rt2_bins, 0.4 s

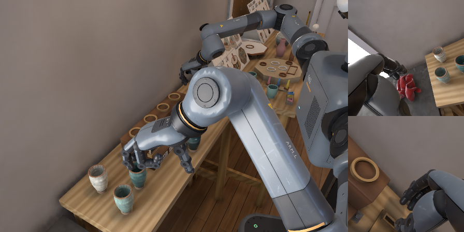R 534 -337 127, -3 -18 -98, 96 -27 1, 25, tips 17 26 124, 25 68 125, 6 67 124, -13 40 66. L 496 348 323, 0 0 -100, -100 0 0, 96, tips 17 13 122, 29 -106 123, 6 -107 125, -13 -40 67. Camera 386 708 723, 17 -78 -60, -98 -20 -2

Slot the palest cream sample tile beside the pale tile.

0 122 67 119 128 130 128 188 128 128 128 128 128 128 128 128 128 128 128 128 128 128 128 128 128 128 0 128 128 128 128 128 128 128 128 128 128 128 128
